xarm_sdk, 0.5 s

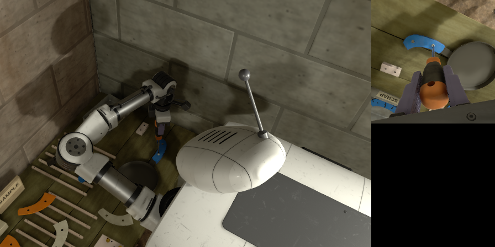R 509 -329 190, 2 0 -100, -63 77 -1, 30. Base. Camera 84 434 1237, 26 -60 -76, -87 -49 9
arm.set_servo_cartesian([509.4, -328.9, 190.0, -179.4, 0.9, -140.6])
arm.set_gripper_position(235)
base.move(0.0, 0.0, 0.0)

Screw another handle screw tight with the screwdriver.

arm.set_servo_cartesian([509.3, -329.9, 182.5, -179.6, 0.5, -147.1])
arm.set_gripper_position(164)
base.move(0.1, 0.0, 0.0)
